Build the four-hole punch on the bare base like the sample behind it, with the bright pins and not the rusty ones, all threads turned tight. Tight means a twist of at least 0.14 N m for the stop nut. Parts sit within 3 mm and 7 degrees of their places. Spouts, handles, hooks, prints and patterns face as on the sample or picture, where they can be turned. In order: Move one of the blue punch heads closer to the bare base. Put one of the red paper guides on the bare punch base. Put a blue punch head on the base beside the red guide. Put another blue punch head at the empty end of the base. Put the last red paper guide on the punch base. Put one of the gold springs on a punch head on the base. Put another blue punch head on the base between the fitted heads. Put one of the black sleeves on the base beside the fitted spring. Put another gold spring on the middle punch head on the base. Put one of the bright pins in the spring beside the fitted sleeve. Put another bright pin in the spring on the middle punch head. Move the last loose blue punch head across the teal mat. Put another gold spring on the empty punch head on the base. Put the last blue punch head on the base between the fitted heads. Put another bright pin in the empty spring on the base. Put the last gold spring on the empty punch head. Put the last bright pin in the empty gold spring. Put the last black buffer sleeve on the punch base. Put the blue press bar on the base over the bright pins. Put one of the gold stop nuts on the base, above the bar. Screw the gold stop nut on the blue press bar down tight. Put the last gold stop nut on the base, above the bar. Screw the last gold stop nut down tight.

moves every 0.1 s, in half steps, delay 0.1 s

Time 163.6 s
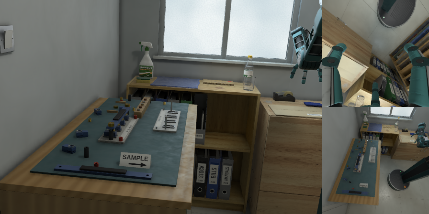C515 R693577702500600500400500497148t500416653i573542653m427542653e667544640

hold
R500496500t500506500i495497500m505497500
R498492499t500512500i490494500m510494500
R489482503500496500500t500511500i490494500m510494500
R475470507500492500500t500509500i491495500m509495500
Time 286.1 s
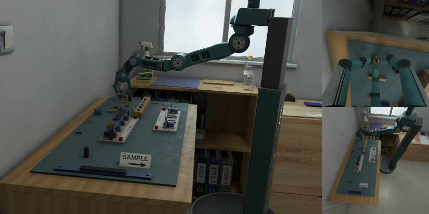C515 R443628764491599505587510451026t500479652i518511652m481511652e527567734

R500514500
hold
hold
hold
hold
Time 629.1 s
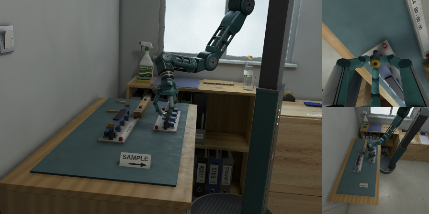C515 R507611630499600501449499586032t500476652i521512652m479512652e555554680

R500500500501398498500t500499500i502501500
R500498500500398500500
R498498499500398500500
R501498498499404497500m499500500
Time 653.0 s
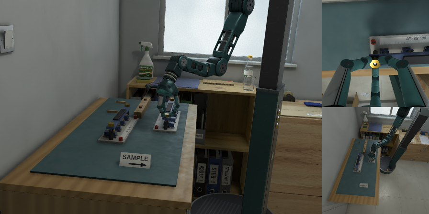C515 R507612631500600500565500576021t500481652i515509652m484510652e570563685

hold
Rt500507497i493495496m508495496
R498496499500492500500t500502499i497498499m503498499
R500496500500458500500t500499500i501500500m499500500
R500498500500420500500t500499500m499501500
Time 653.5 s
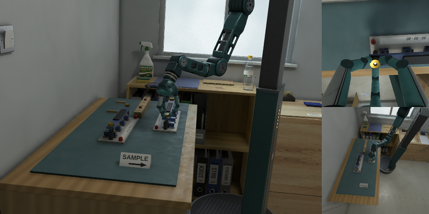C515 R507611630500600501561500579022t500481652i516509652m483510652e569563685

R500500500501402498500t500498500i501501500m499501500
R500500500501398498500t500498500i502501500m498501500
R500500500499396497500t500495500i504502500m496502500
R500500500498396499500i504502500m497502500
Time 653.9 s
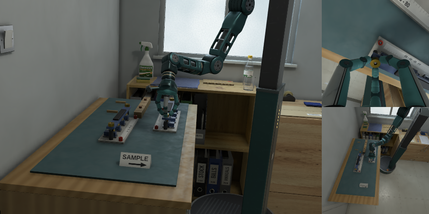C515 R508611630500600501504499600026t500479652i518510652m481511652e563560684

R497500501500398500500i503502500
R498500499500398500500
R498498499501398498500
R500500500501398498500
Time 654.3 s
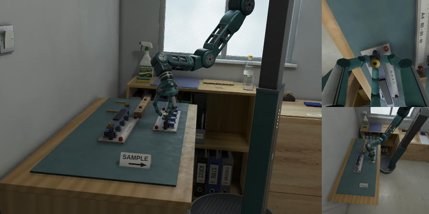C515 R507611630500600500427499568034t500474653i522513652m478512652e549548676

R500500500500398500500
R501498498500406500500m499500500
R503498499501440498500
hold
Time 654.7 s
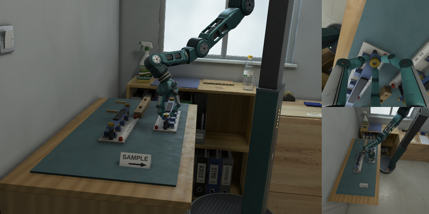C515 R507611630500600500400500505034t500474653i522513652m478513652e541534667

R501500503500496500500
hold
hold
R500502500t500503500i498499500m502499500
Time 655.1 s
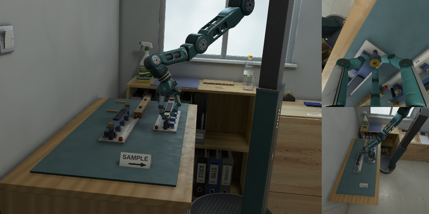C515 R507611631500600500400500500035t500474653i522513652m478513652e541534667

R501504498t500505500i496498500m504498500
Rt500505500
Rt500505500i496498500m504498500
Rt500504500i496498500m504498500
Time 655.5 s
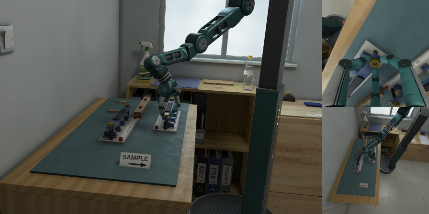C515 R508612630500600501400500501027t500479653i519511652m481511652e541533667

R500500500500508500500t500501500i499499500m502499500
R498500499500542500500t500504498i496498498m504498498
R497500501500580500500t500508496i492495495m508495495
R499500502499598502500t500511495i489494494m511493494
